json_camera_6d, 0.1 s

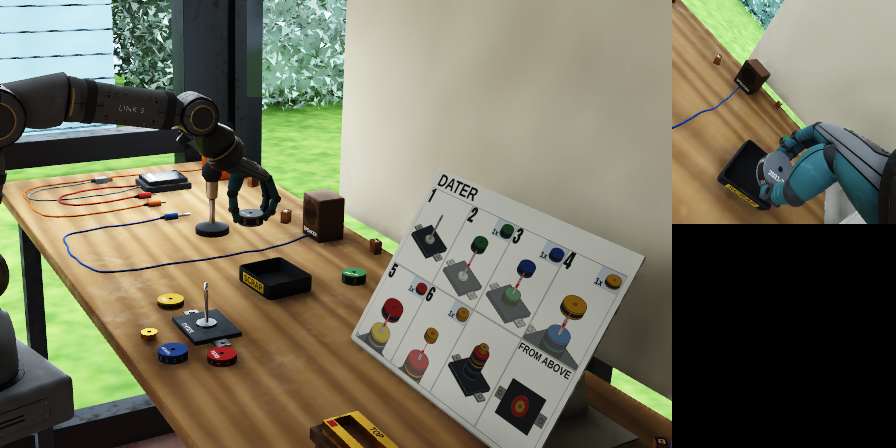R -146 -17 1631, -4 94 33, 88 -13 46, 37, tips 12 12 105, 20 61 105, 5 62 105. Base. Camera 1459, 4 -94 -33
{"arm": {"position": [-0.146, -0.017, 1.631], "rotation": [-0.479, -0.308, 0.822, 0.877, -0.129, 0.463], "gripper": 0.037, "thumb": [0.012, 0.012, 0.105], "index": [0.020, 0.061, 0.105], "middle": [0.005, 0.062, 0.105]}, "base": [0.000, 0.000, 0.000]}

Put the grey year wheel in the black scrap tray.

{"arm": {"position": [-0.145, -0.017, 1.631], "rotation": [-0.479, -0.307, 0.822, 0.877, -0.129, 0.463], "gripper": 0.022, "thumb": [0.013, 0.027, 0.102], "index": [0.019, 0.054, 0.104], "middle": [0.005, 0.054, 0.103]}, "base": [0.031, -0.020, 0.000]}
